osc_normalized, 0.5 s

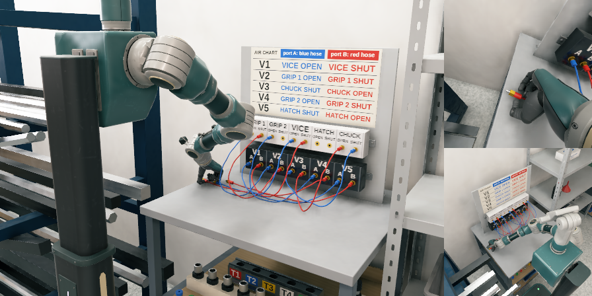R 586 150 -3, 5 28 -96, 99 -16 0, 11, tips 17 29 107, 17 66 108, 7 44 74, -10 41 66, -21 39 60. Base. Camera -649 -842 562, 78 57 -26, 59 -80 0

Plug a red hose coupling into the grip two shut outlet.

[0.000, 0.000, 0.000, 0.000, 0.000, 0.000, 0.98, 0.000, 0.025, 0.000, 0.006, -0.051, 0.001, 0.000, 0.000, 0.000, 0.000, 0.000, 0.000, 0.000, 0.000, 0.000, 0.000, 0.000, 0.000]
